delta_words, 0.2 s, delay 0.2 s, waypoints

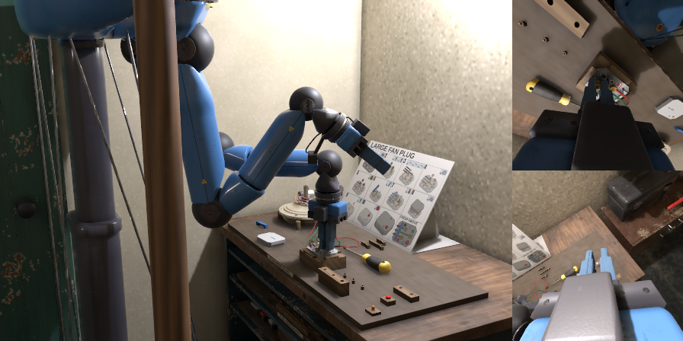R 279 291 1272, 77 64 -1, -1 0 -100, 14. L 181 553 1479, 0 100 0, -79 -1 62, 11. Base. Camera 638, 0 23 97, 100 2 0

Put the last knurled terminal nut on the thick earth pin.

R right 0 tipaway 0 L right 1 cw 28 close 4 B500500500
